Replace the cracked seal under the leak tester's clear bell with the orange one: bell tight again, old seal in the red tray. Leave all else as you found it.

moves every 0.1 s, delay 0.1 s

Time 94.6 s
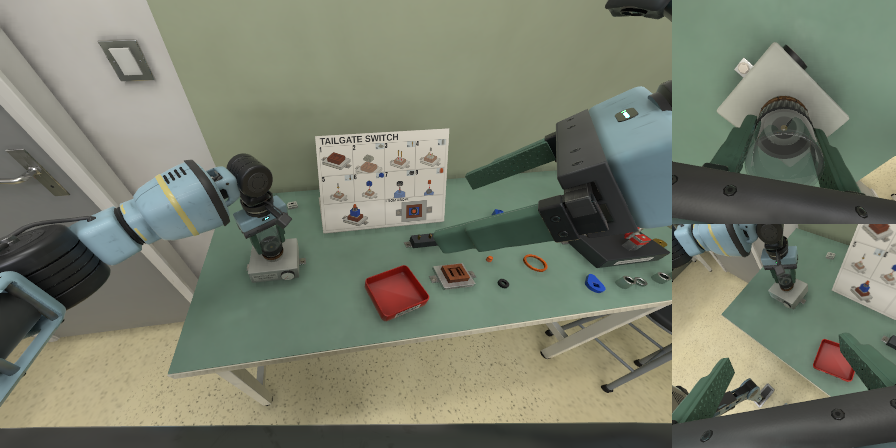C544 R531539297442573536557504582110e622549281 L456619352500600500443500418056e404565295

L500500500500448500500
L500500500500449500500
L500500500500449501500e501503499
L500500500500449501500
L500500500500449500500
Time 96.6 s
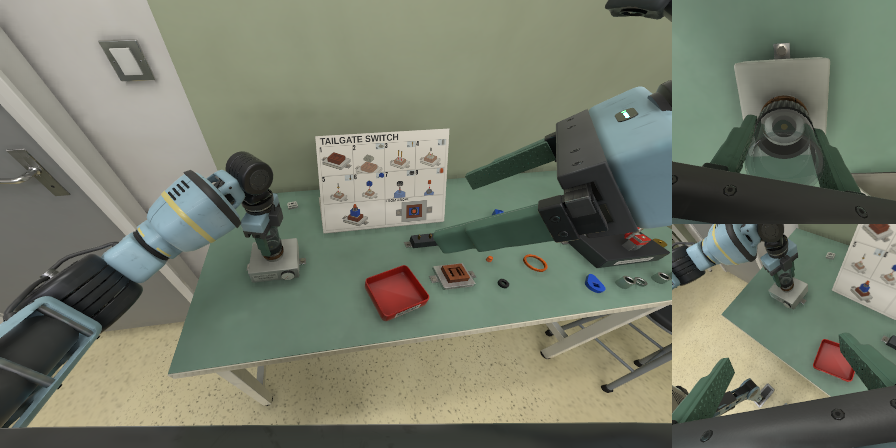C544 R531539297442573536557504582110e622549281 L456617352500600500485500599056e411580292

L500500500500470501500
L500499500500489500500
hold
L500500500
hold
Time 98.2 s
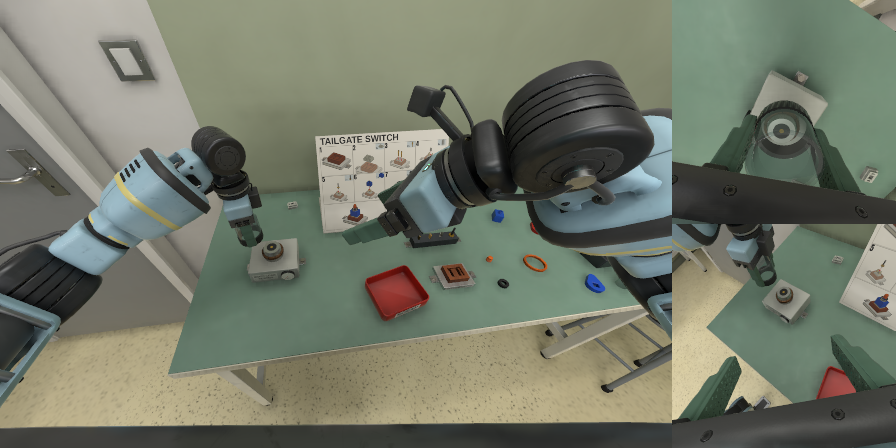C544 R506565317442573536556503583090e604565292 L441603343500600500465500594056e392569287

R471535517501500499496 L459505475500505500500
R472534519 L463503478500505500500
R471534521500500500496 L468503481499504500500
R471533522500499500500 L478502487499503500500
R471532523501499500496 L487501492
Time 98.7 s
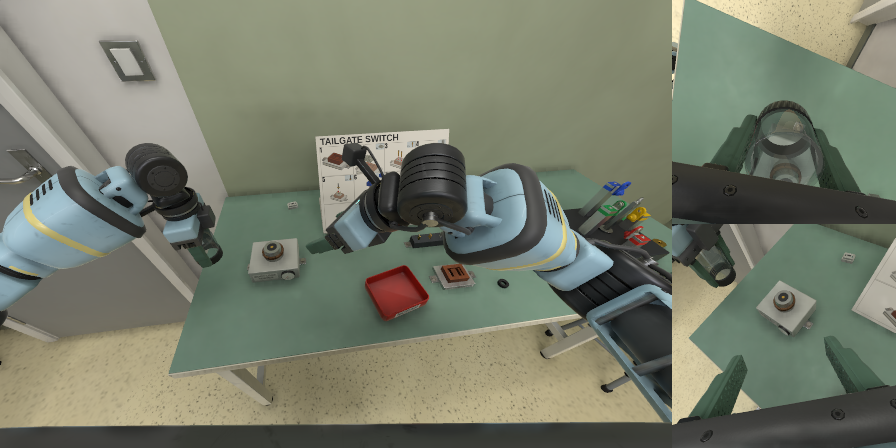C544 R492582326443574536555502583082e591575295 L424605333500600500472500596056e377568274

R471532523501500500500 L494501496
R471532523501500500496
R471531523
R471531523500500500497
R474528521
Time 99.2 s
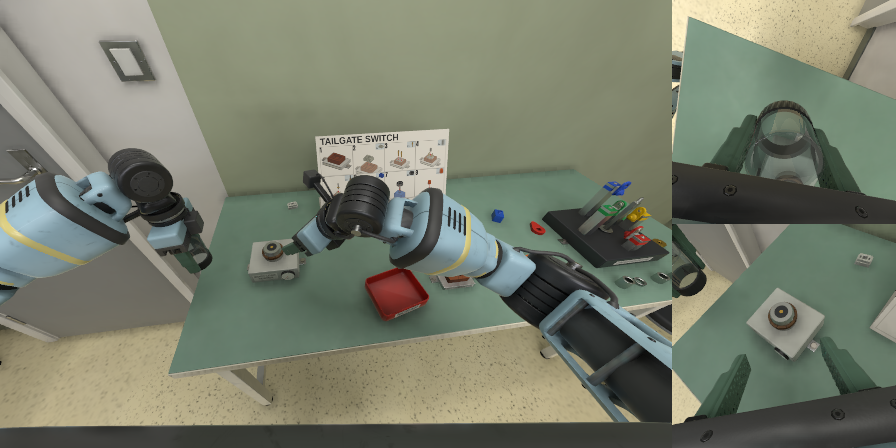C544 R474602340443574536555501584071e576581296 L421605331500600500473500596056e375568272

R478524517501500500500
R484517512501500500500
R490510507
R496504504
hold
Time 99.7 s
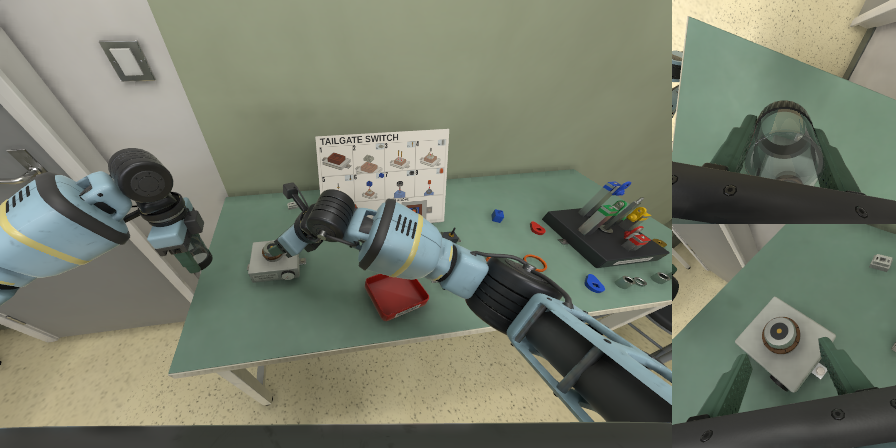C544 R466610346443574537554500584071e567583296 L421605331500600500473500596056e376568272

hold
hold
R497503501
R494508502500500500497
R489516504
R484521506
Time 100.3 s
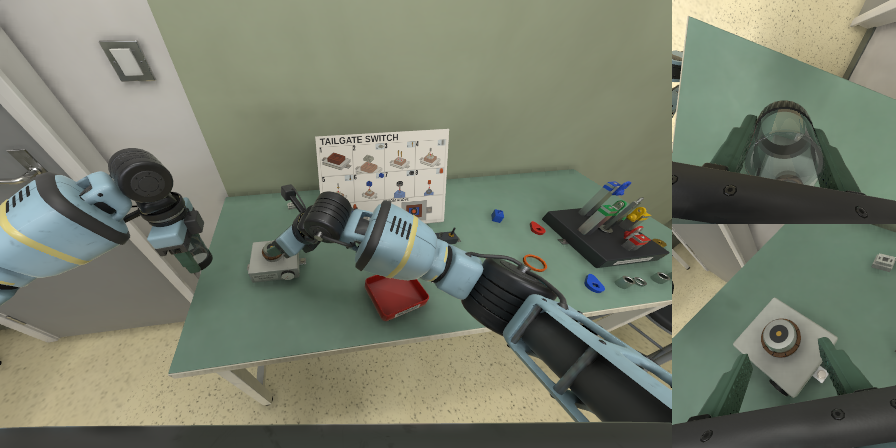C544 R464612347443574537554500584068e564584295 L421605331500600500473500596056e375568272

R483523507
R483522507
R487518506
R491514505
R495509504
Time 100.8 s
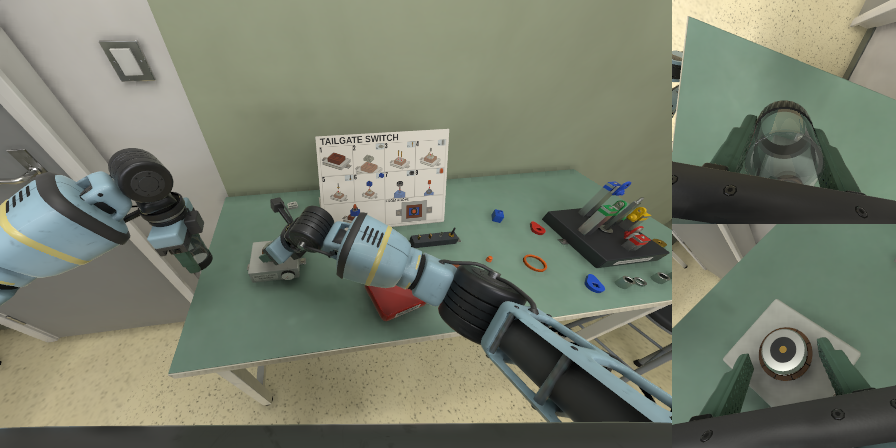C544 R456624351443574537554500584068e555586294 L422605331500600500473500596056e376568272

R497504502
R498501501
hold
R500500500
R501500500500500500480
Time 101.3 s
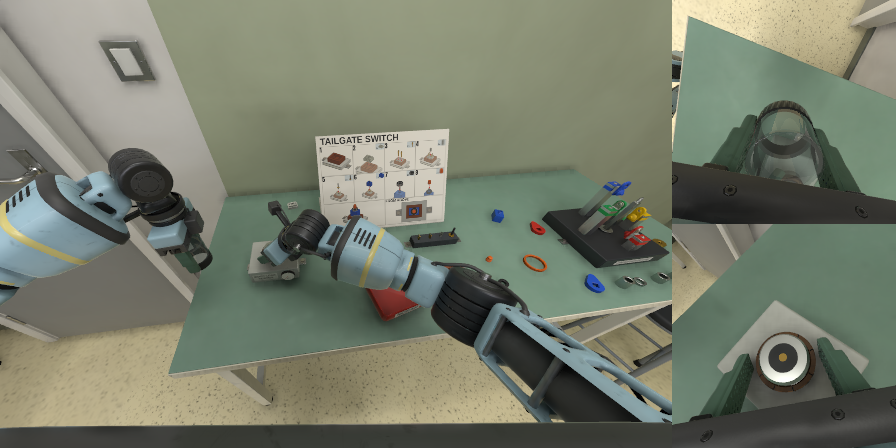C544 R454626351443573537554500584068e553587293 L421605331500600500473500596056e376568272

hold
R500501500
hold
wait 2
R500497500
R500493500
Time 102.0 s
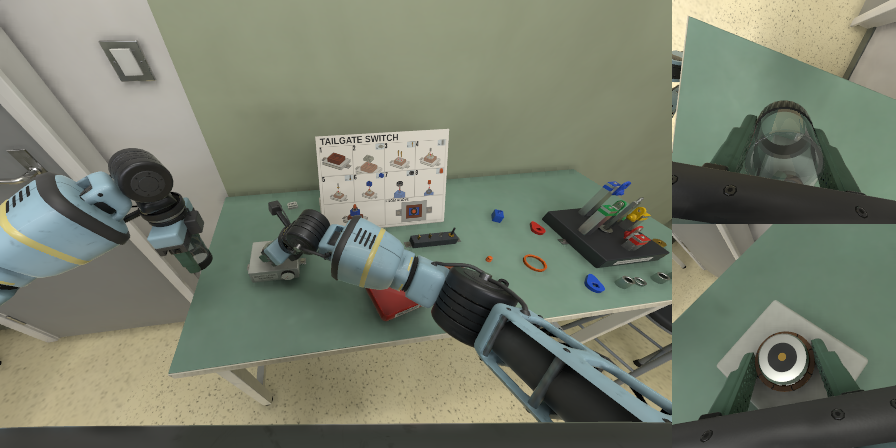C544 R455626351443573537554500584057e554587294 L421605331500600500473500596056e375568272

R499487500
R500483500 L500499500
R499482500
R499482499
R500488499
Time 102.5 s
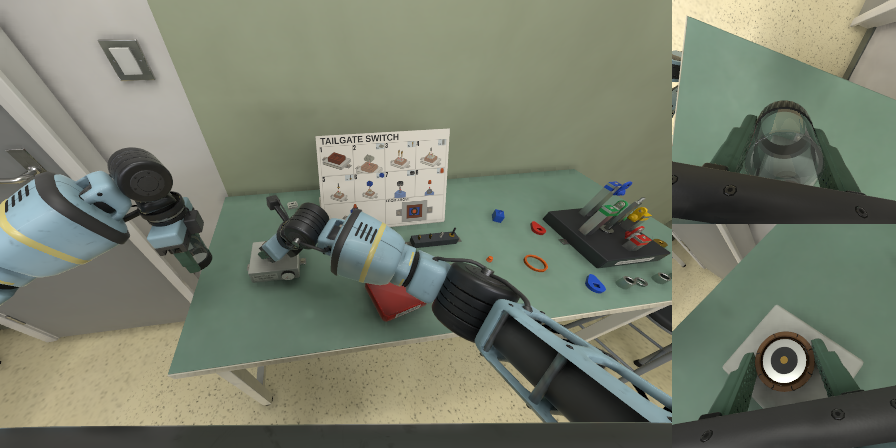C544 R454620351444574536554500584050e554584295 L421605331500600500473500596056e376568272

R500496499500500500476
hold
R500498499
R501496499
R502493497
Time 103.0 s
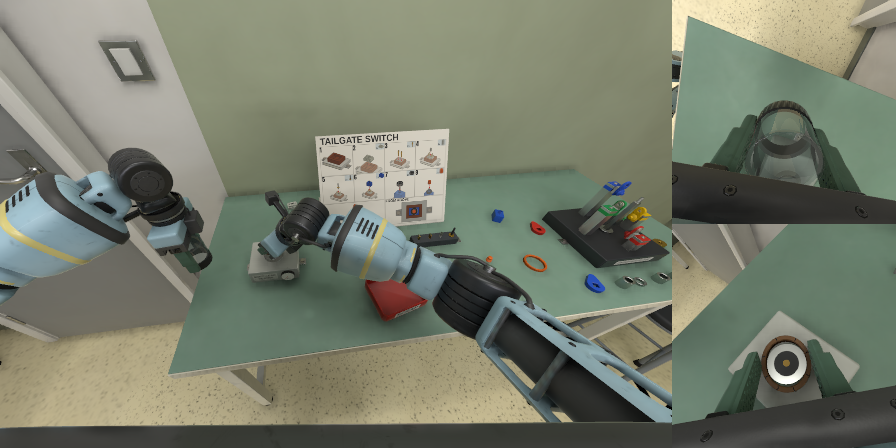C544 R454618351443574537554500584038e554583295 L421605331500600500473500596056e375568272

R510493497500502500500
R510496498499502500496
R505499499
hold
hold
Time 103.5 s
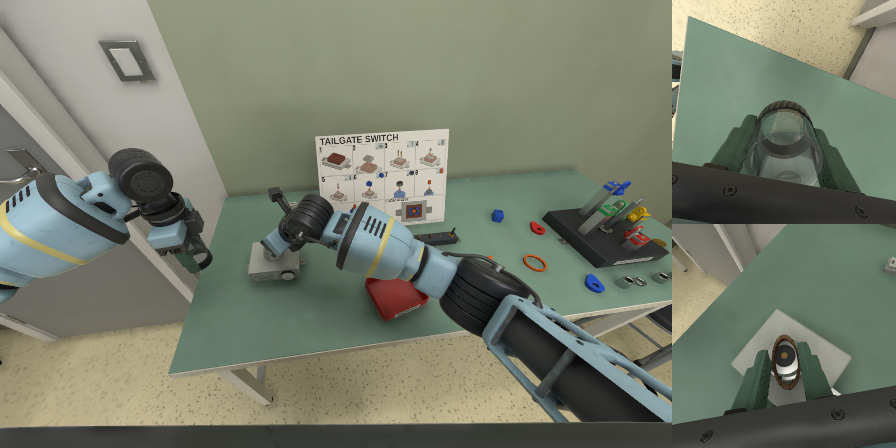C544 R457615350444574537556500583028e557583296 L421605331500600500473500596056e375568272

R502499499 L500500500
R505497498
R514496496500501500500
R524496493499503499500
R534497490499504499500
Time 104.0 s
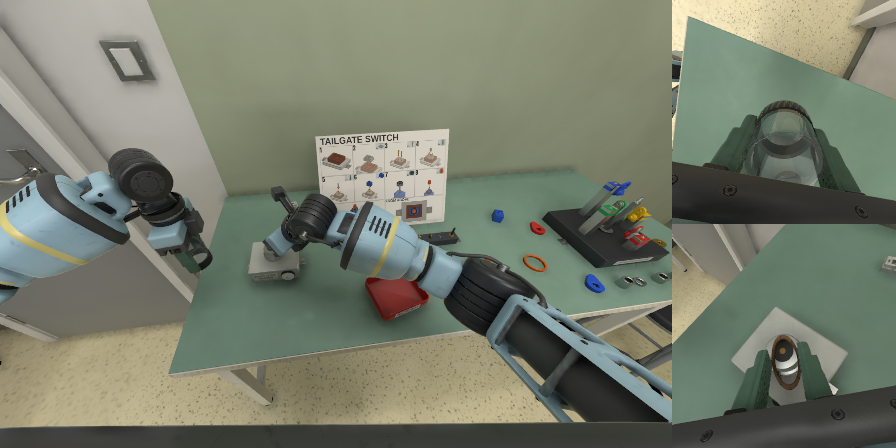C544 R462614349445574538557500582028e563584295 L421605331500600500473500596056e376568272

R542498487499505499500
R548499485498507499500
R550500485498507498500
R549501485499507498500
R549501485499507499500
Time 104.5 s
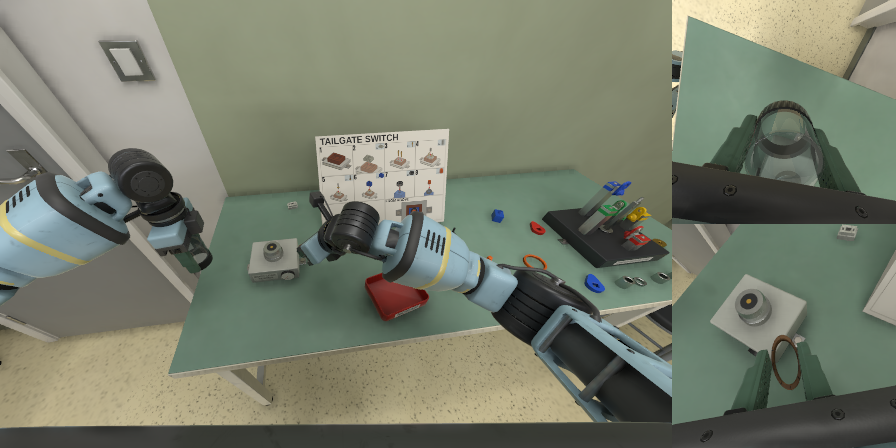C544 R488613341452576543567501574028e586588290 L421605331500600500473500596056e375568272

R550501485498508499500
R551501485498508498500
R550501485499507498500
R549502485499507499500e541493476
R549505485499507499500
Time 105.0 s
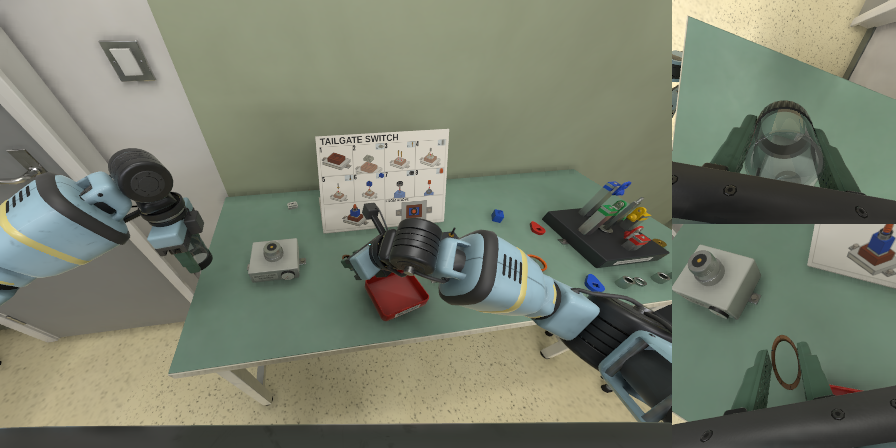C544 R516614332460578548577501564028e608587278 L421605331500600500473500596056e376568272

R548510486499507499500
R544513487499506499500
R538514488499506499500
R529512491500504499500
R519508495500503499500
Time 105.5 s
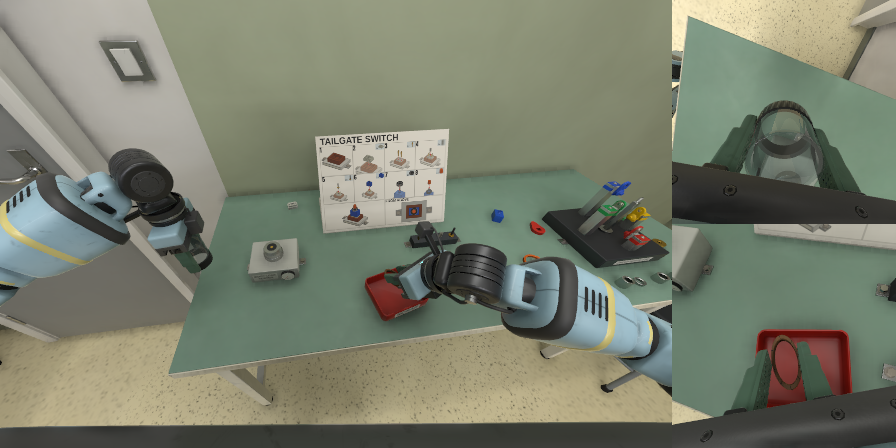C544 R537620326466579550583500556028e625584263 L421606331500600500473500596056e375568272

R510504498
hold
hold
R499501500
R497505501
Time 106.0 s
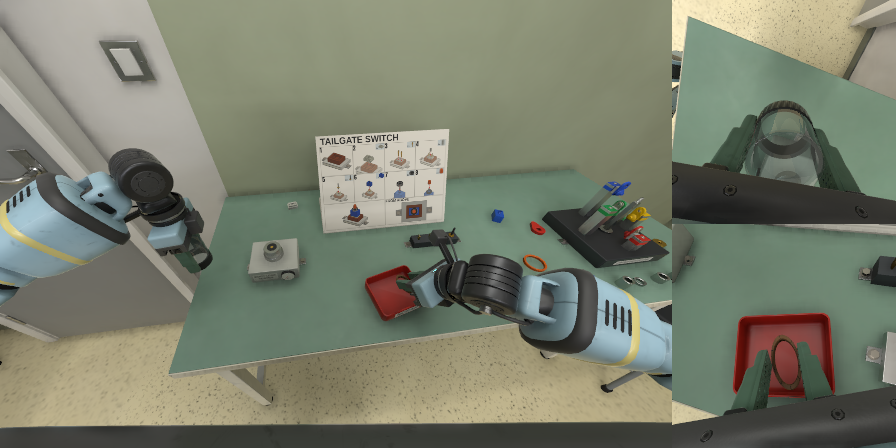C544 R540621325468580551584500554028e626583261 L421605331500600500473500596056e376568272

R495511503
R493520506
R492527506e491511502
R494529504e493510500
R497525502
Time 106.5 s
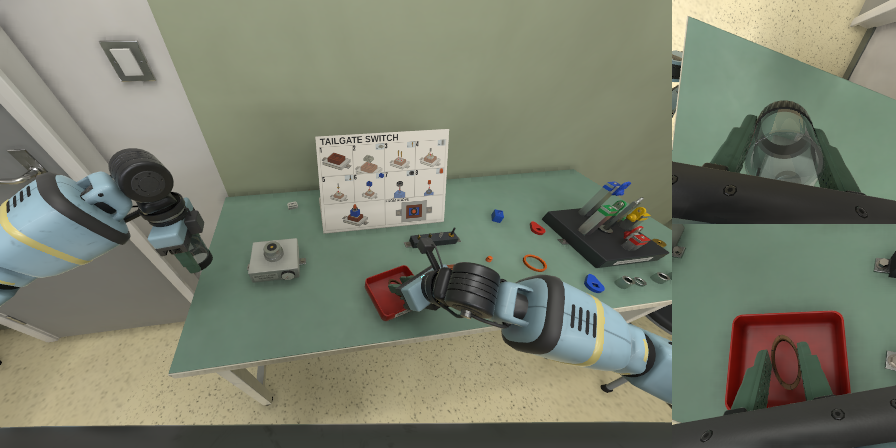C544 R537633328468580551584500554028e623588262 L421606331500600500473500596056e376568272

R499516501
R500507500500500500534
R500503500
R500502500
hold
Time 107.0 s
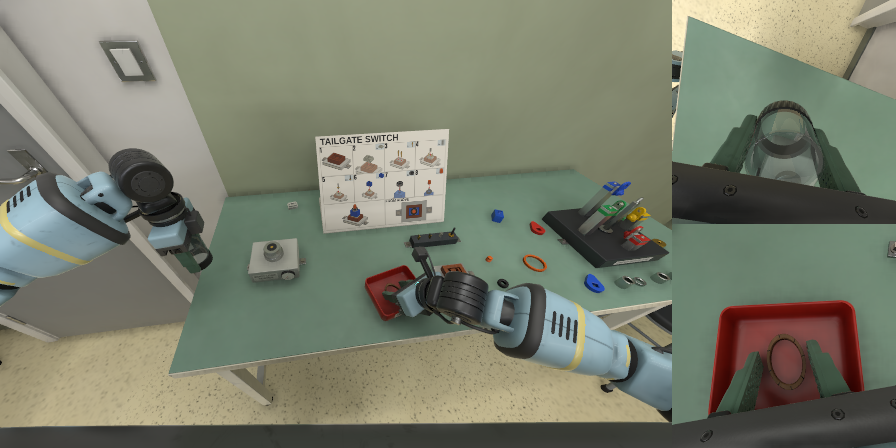C544 R537637328467580551584500554061e621590261 L421606331500600500473500596056e376568272

hold
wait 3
R500497500
R500493500
R501486500
R504478500500501500500
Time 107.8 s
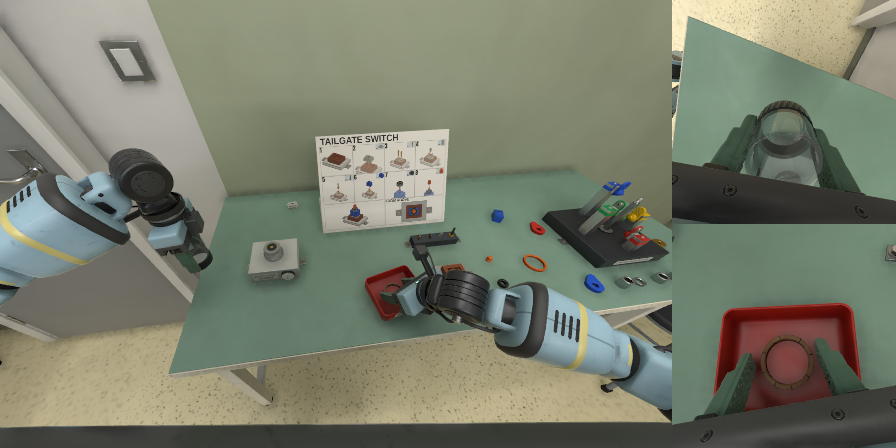C544 R537634328467580551584500554062e622589261 L421606331500600500473500596056e376568272

R511472502500503500500
R519469503500505500495
R531474504500507500500
R540482505499509499489
R547490506499511499500e522476483
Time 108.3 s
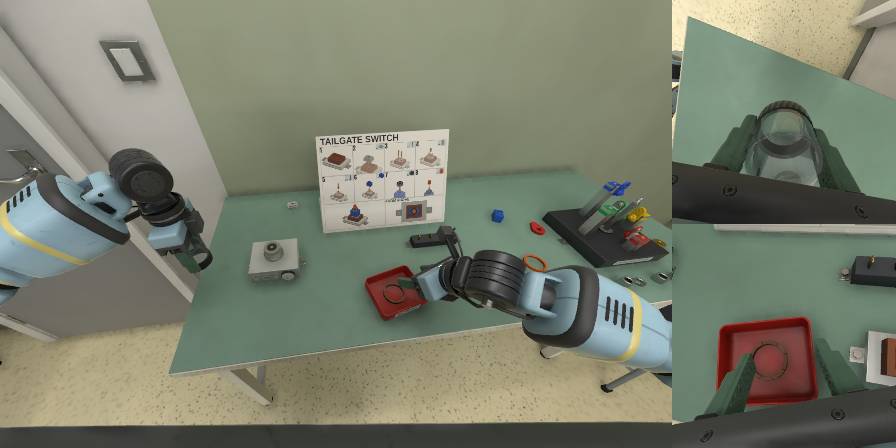C544 R550620329474580554590500545062e630580258 L421606331500600500473500596056e376568272

R551495507500512500482
R553498507500513500500
R553499507500513499493
R553499507500512499500
R553498507501512500493
